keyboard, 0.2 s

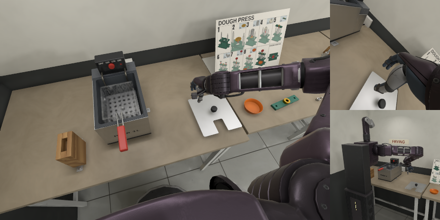R 132 524 406, 0 100 2, -25 -2 97, 52, tips 13 7 105, 20 71 106, 5 72 105, -8 34 55, -18 32 50. Base. Head -16 58. Camera 675, 0 85 53, 100 0 0

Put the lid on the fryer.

> d48 f26 w1 q1
